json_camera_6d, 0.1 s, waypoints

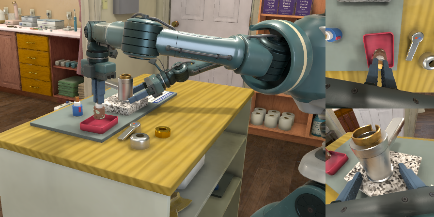R -121 -46 1316, -90 44 -3, -19 -32 93, 81. L -201 -30 1105, -4 94 33, 78 23 -58, 9. Base. Camera 442, 3 -95 -32
{"right": {"position": [-0.121, -0.046, 1.316], "rotation": [-0.397, -0.838, -0.375, -0.192, -0.324, 0.926], "gripper": 0.081}, "left": {"position": [-0.201, -0.030, 1.105], "rotation": [0.626, -0.233, 0.745, 0.779, 0.234, -0.582], "gripper": 0.009}, "base": [0.000, 0.000, 0.000]}

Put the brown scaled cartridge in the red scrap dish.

{"right": {"position": [-0.121, -0.034, 1.317], "rotation": [-0.419, -0.824, -0.382, -0.199, -0.327, 0.924], "gripper": 0.081}, "left": {"position": [-0.202, -0.011, 1.111], "rotation": [0.617, -0.236, 0.751, 0.786, 0.227, -0.575], "gripper": 0.000}, "base": [0.000, 0.000, 0.000]}
